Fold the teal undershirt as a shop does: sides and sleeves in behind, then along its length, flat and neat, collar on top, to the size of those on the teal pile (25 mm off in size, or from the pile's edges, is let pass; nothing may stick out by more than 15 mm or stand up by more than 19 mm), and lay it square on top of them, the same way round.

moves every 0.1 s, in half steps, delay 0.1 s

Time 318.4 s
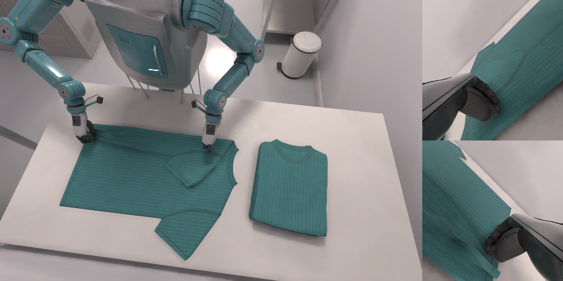C567 R369708343500600500488500401000t516541622i521553624m504555624e321636415 L498708335500600500511500599000t516458622i521445624m504444624e542657419

Ri500504501 Lt499506502i500498501m500499501
Lt500503501
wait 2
R499500498 L501500502
R498500494 L500500506
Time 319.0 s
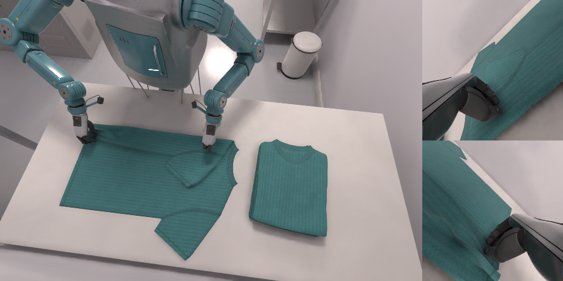C567 R369708343500600500488500401006t515537624i521557625m504557625e321636415 L498708335500600500511500599006t515463624i521443625m504443625e542657420

R499500490 L501500510
R499500485 L503500514
R499500485 L501500515
R497498486 L501500515
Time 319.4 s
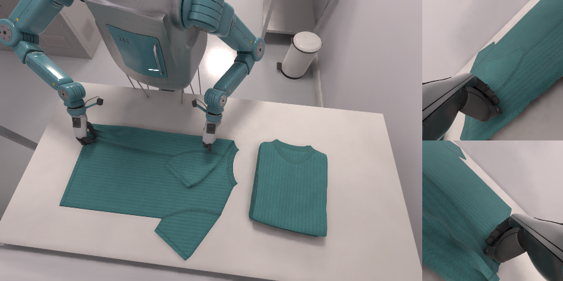C567 R369708341501600500488500401006t515536624i521557625m504557625e321636413 L499708337500600500511500599006t515463624i521443625m504443625e542655422

R497498486 L501500515
R498500488 L501500510
L500500506
R501500497
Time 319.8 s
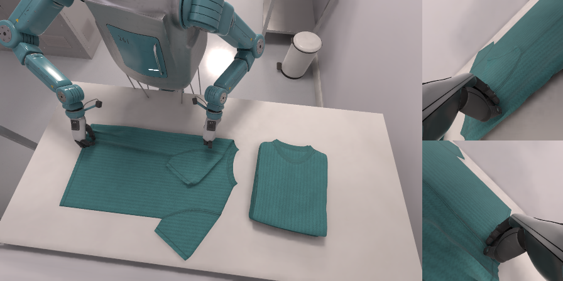C567 R369708338500600500488500401006t515536624i521557625m504557625e322636412 L499708340500600500511500599006t515463624i521443625m504443625e542654425

hold
hold
hold
R499500498 L501500502
R498500494 L502500506
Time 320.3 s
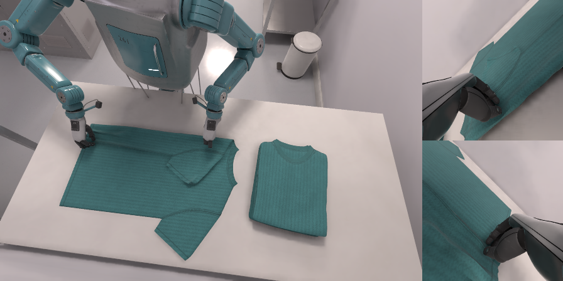C567 R369708338500600500488500401006t515536624i521557625m504557625e322636412 L499708340500600500511500599006t515463624i521443625m504443625e542654425

R499500490 L501500510
R500500487 L502500512
R499500485 L500502513
R497500486 L500502513
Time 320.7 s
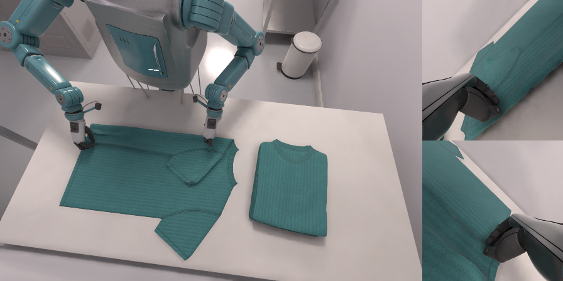C567 R368708336500600500488500401006t515536624i521557625m504557625e323636410 L499708343500600500511500599006t515463624i521443625m504443625e542653427

R499500490 L501500510
R499500492e501494491 L501500508
hold
hold
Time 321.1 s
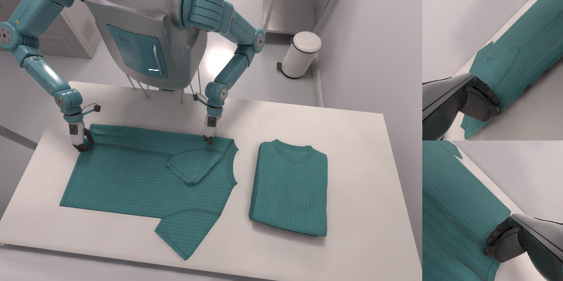C567 R368708334500600500488500401006t515536624i521557625m504557625e323635409 L499708344500600500511500599006t515463624i521443625m504443625e542652429

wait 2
R499500498 L500494500
R500500494 L499488498
R499500492 L501482497
R499500490 L501480497
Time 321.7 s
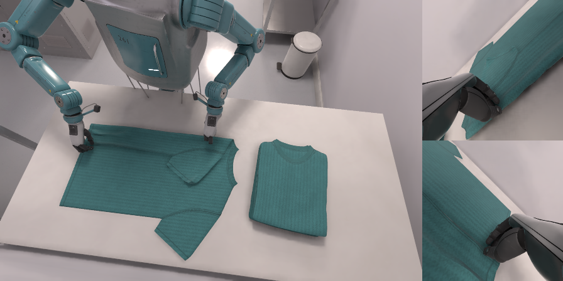C567 R368708333501600500488500401006t515536624i521557625m504557625e323636408 L499707344500600500511500599006t515463624i521443625m504443625e543652428

R499500490 L500482500
R500500494 L499486498
hold
R499500498
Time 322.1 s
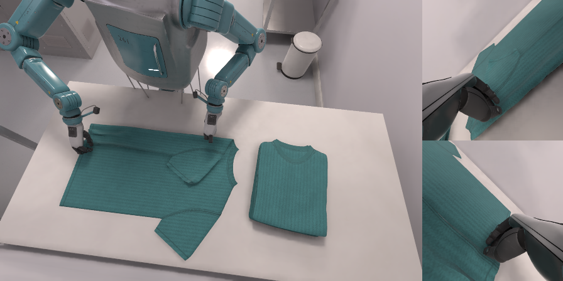C567 R368708332500600500488500401006t515536624i521557625m504557625e324636407 L499703344500600500511500599006t515463624i521443625m504443625e543651428

hold
hold
R500490500t500497500i500503500m500503500 L498490488500502500500t500503500i500497500m500497500
R499478498t500491500i500509500m500509500 L496480476500504500500t500509500i500491500m500491500
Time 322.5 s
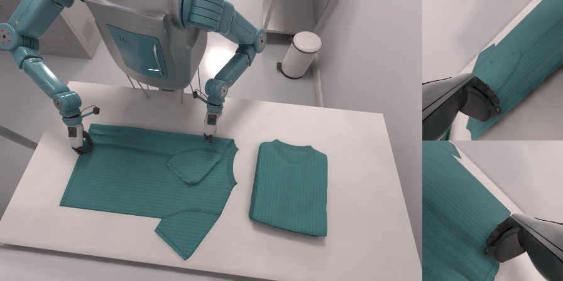C567 R368708331500600500488500401006t515536624i521557625m504557625e324636407 L499703344500600500511500599006t515463624i521443625m504443625e543651428

R499468496t500488500i500511500m500511500 L495470466500506500500t500512500i500488500m500488500
R498466494t500491500i500509500m500509500 L492466458500508500500
R497464492 L491464450500508500500
R496460489 L491462444500508500500
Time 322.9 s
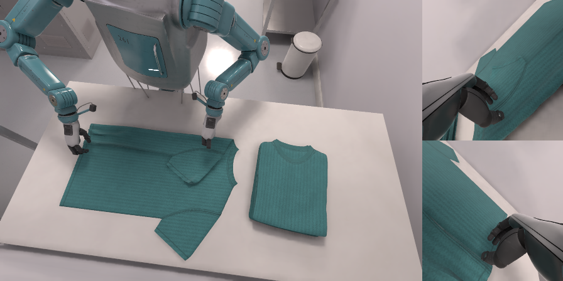C567 R368700330500600500488500401029t515525624i521569625m504569625e322632407 L497696334500600500517500599030t515475624i521431625m504431625e547654415

R497458484 L489462436500510500500
R497458480e497474484 L486462429500514500500
R495458474 L486464422500514500500
R493458468 L485464419500514500500
